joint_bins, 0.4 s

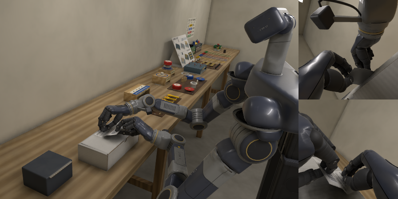R joints 36 42 -59 86 71 -36 -23, 612 -27 952, 37 54 -75, 63 45 63, 0, tips 15 42 124, 24 50 125, 6 50 125, -10 41 60, -21 41 54. L joints 12 37 -90 93 -67 -85 80, 535 -12 968, 90 20 -38, -40 9 -91, 0, tips 15 -41 123, 23 -55 124, 6 -53 126, -10 -43 56, -22 -41 51. Torso joints 538. Base. Camera 237 868 1495, 19 -91 -38, -97 -24 9

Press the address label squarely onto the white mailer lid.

130 121 125 130 125 130 125 0 129 139 124 126 121 125 127 122 125 128 129 127 128 128 128 129 127 127 126 127 128 130 14 128 133 129 128 123 128 128 123 129 128 128 128 128 128 128 128 128 128 128
